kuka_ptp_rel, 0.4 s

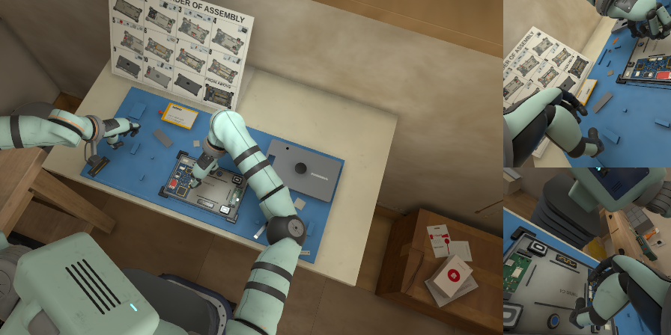R joints 85 23 -53 67 154 -129 -44, 478 6 41, 1 0 -100, -90 44 -1, 19, tips 14 17 91, 14 61 91, 6 36 62. L joints 118 91 -110 127 90 -47 55, 485 235 94, 0 -1 -100, -91 42 0, 14, tips 14 -21 91, 14 -58 91, 5 -37 62. Torso joints 196. Base. Camera 197 -206 996, 35 10 -93, 36 -93 3

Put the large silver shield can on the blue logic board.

R: PTP_REL {A1 -10.56, A2 17.36, A3 7.34, A4 15.42, A5 -8.56, A6 13.72, A7 9.52}
R: GRIP(19.1)
L: PTP_REL {A1 0.12, A2 0.06, A3 0.03, A4 -0.02, A5 0.20, A6 -0.08, A7 -0.12}
L: GRIP(14.6)
